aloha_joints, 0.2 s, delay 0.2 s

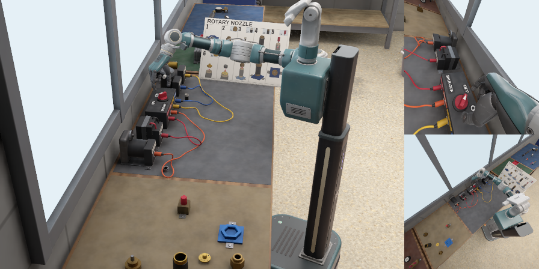R joints 86 2 -62 44 91 -77 -25, 657 131 147, -16 7 -98, 40 92 0, 37, tips 15 11 124, 15 83 125, 7 43 74, -10 40 66, -21 39 60. Torso joints 618. Base. Camera -463 1842 1128, 40 -75 -52, -88 -47 0
[1.508, 0.030, -1.080, 0.762, 1.596, -1.347, -0.428, 0.39, 0.015, 0.011, 0.124, 0.015, 0.083, 0.125, 0.007, 0.043, 0.074, -0.010, 0.040, 0.066, -0.021, 0.039, 0.060, 0.618, 0.000, 0.000, 0.000]

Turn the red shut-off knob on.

[1.452, 0.039, -1.089, 0.812, 1.572, -1.311, -0.419, 0.38, 0.015, 0.011, 0.124, 0.015, 0.084, 0.125, 0.007, 0.043, 0.074, -0.010, 0.040, 0.066, -0.021, 0.039, 0.059, 0.618, 0.000, 0.000, 0.000]
